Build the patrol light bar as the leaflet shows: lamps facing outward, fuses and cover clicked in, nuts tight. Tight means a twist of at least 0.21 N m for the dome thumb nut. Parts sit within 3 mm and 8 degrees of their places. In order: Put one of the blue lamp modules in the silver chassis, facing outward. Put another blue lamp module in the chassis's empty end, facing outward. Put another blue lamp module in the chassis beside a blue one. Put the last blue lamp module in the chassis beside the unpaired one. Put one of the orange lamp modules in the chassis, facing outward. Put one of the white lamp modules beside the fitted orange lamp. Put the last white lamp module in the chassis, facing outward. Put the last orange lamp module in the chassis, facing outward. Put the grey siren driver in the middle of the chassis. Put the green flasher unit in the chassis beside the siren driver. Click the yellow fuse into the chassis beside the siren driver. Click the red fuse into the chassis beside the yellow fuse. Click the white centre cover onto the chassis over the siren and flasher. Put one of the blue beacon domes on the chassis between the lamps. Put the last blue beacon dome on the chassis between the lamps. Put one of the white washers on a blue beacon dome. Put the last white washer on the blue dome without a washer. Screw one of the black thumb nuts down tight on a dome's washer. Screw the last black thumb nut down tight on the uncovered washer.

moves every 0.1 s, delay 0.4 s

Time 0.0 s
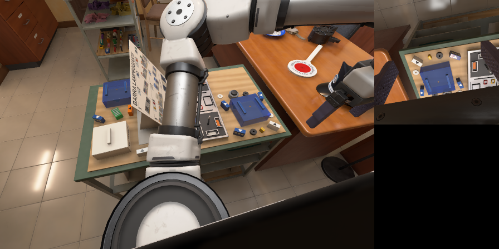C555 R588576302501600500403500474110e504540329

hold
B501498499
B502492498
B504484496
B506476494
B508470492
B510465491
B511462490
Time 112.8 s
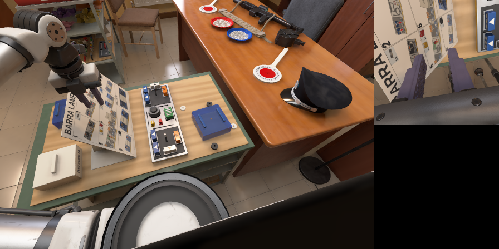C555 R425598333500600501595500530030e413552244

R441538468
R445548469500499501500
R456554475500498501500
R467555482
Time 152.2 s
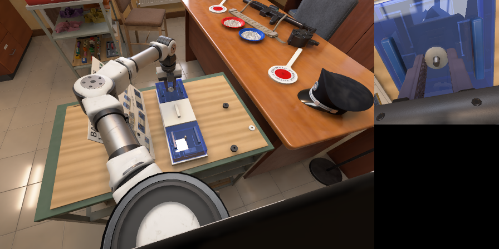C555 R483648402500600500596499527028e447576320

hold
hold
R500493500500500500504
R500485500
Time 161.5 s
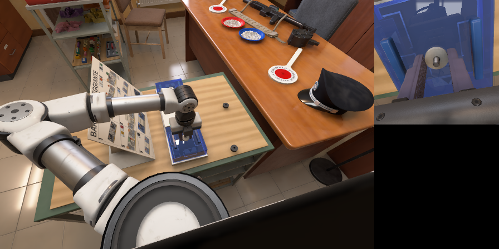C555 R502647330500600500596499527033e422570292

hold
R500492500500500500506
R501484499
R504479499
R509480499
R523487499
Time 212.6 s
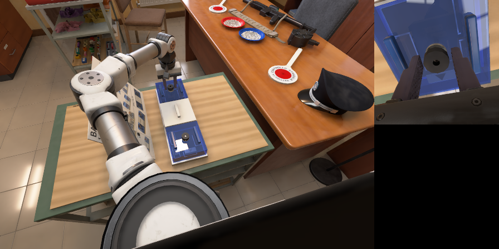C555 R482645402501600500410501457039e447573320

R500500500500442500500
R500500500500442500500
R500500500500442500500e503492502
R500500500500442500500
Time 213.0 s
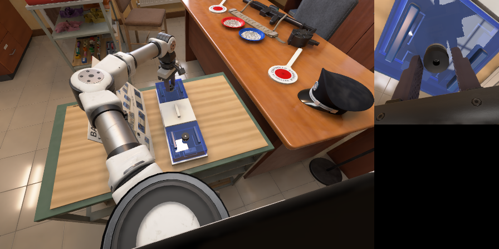C555 R482645402501600500470500404039e447571320

R500499500500443500500
R499500500500443500500
R500500500500442500500
R500500500500442500500
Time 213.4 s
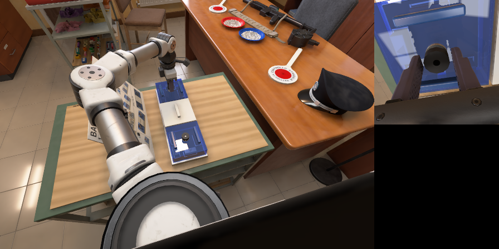C555 R483645402500600500551500414039e448569320

R500500500501442500500
R500500500501443500500
R500500500500443500500
R500500500500442500500
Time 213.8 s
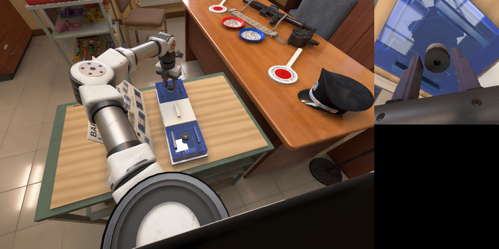C555 R483645402501600500598499479039e449567321

R500500500500442500500
R500500500500442500500
R500499500500442500500
R500500500500443500500
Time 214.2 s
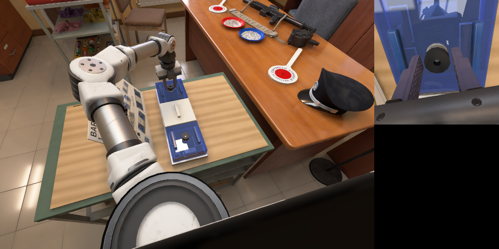C555 R483645403501600500582499558039e449564321

R500500500500443500500
R499500500500448500500
R500500500500456500500
R500500500500471500461
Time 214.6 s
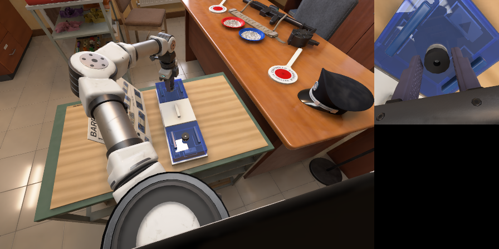C555 R483645403501600500513500599039e451561321

R500499500500486500500
hold
hold
hold
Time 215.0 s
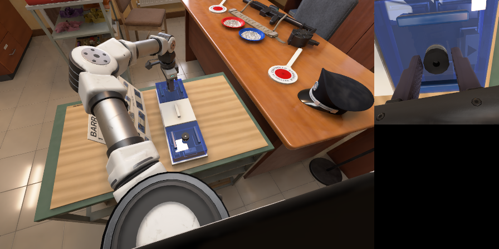C555 R483645403501600500453500588039e452559321

hold
R500501501500509500500
R500501501500525500500
R500501500500540500500
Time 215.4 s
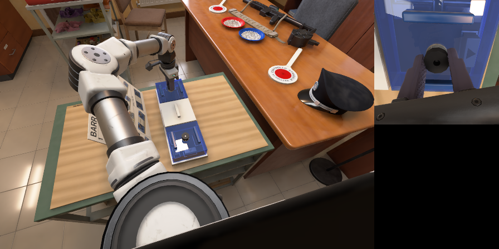C555 R482644402501600500449500586029e452559321

R500501500500550500500
R500501500500556500500
R500501500500558500500
R500501500500558500500
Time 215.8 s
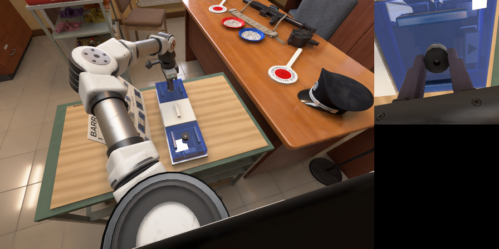C555 R482644402501600500478500598029e451560321

R500501500500558500500
R500501500500558500500
R500501500500558500500
R500501499500558500500
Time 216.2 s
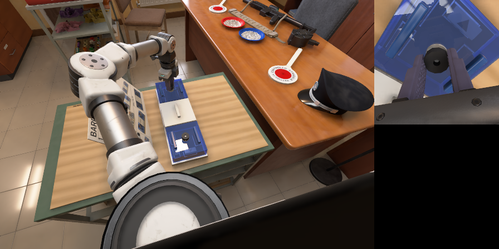C555 R482644403501600500547499588029e450562321

R500501499500558500500
R500501499500558500500
R500501499500558500500
R499501499500558500500
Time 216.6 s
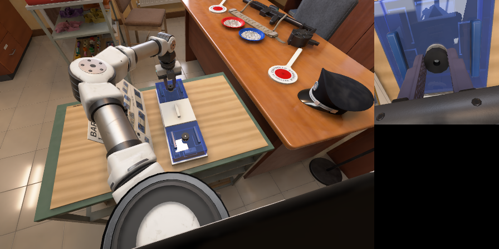C555 R483644403501600500599499514029e449566321

R499501499500558500500
R499501499500558500500
R499501500500558500500
R499501500500558500500
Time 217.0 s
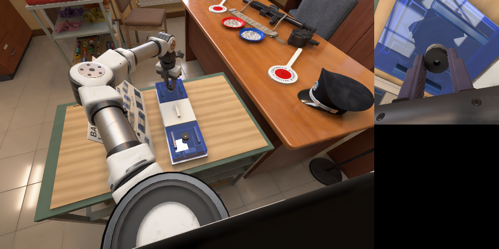C555 R483644403501600500577500436029e448568320

R499501500500557500500
R499501500500557501500
R499501500500558501500
R499501500500558500500
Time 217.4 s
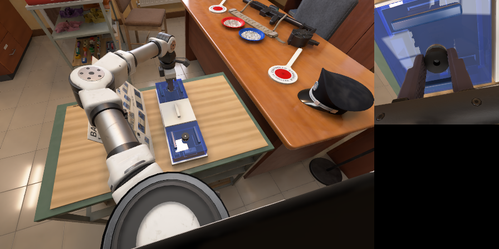C555 R483645403501600500515500401029e447570320

R499501501500558500500
R499501501500558500500
R499501501500558500500
R499501501500553500500
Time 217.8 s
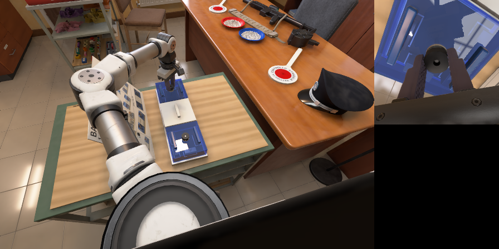C555 R483645402501600500430501429029e447572320

R500501501500543500500
R500501501500529500500
R500501501500514500500
hold
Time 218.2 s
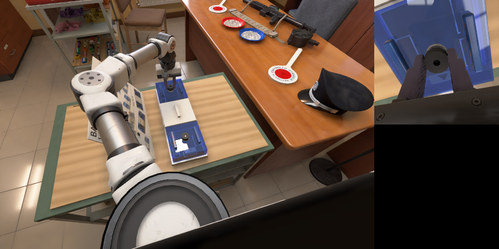C555 R482645402501600500400501501029e447574320

hold
R500501501501500500510
hold
hold
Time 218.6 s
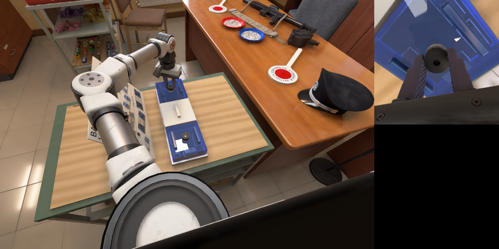C555 R482645402501600500404501528029e447574320

R500501501500499500500
hold
hold
R501500500500497500500
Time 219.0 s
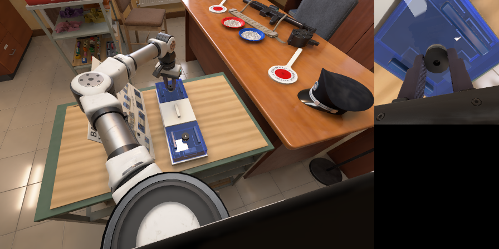C555 R482645402501600500404501528029e446574320

R500500500500484500500
R500500500500468500500
R500499500500454500500
R500499500500447500500
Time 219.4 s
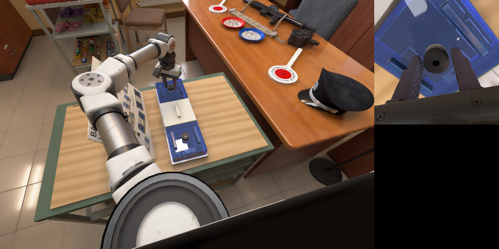C555 R482645402501600500403501526039e447574320

R500500500500443500500
R500501500500442500500
R500500500500442500500
R500500500500443500500
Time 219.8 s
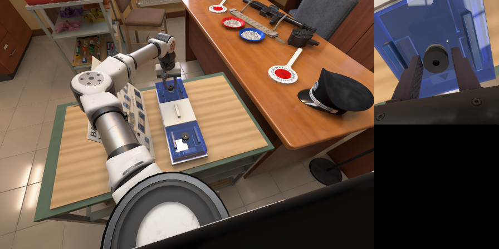C555 R482645402501600500405501468039e447573320

R500500500500443500500
R500500500500442500500
R500500500500442500500
R500500500500442500500
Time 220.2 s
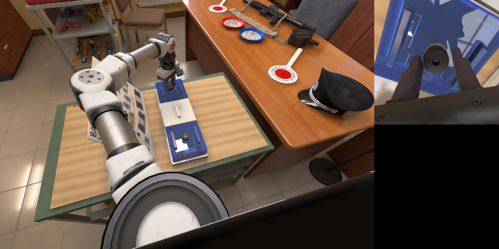C555 R482645402501600500450501413039e447572320

R500500500500442500500e502491500
R500500500500443500500
R500499500500443500500
R500500500500442500500
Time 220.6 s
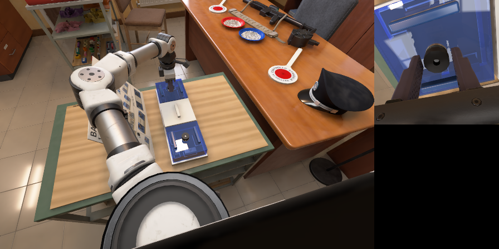C555 R482645402501600500540500408039e447570320

R500500500500442500500
R500500500500442500500
R500500500500443500500
R500500500500443500500
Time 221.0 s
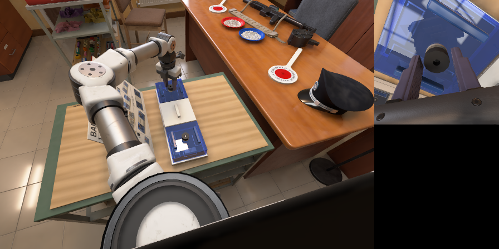C555 R482645402501600500594499467039e448567321

R500500500500442500500
R500500500500442500500
R500500500500442500500
R500500500500443501500
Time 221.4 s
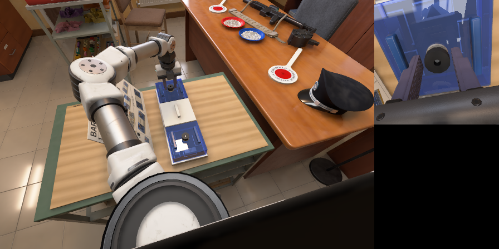C555 R483645402501600500588499547039e449565321

R500500500500443500500
R500499500500444500500
R499500500500451500500
R500500500500463500461
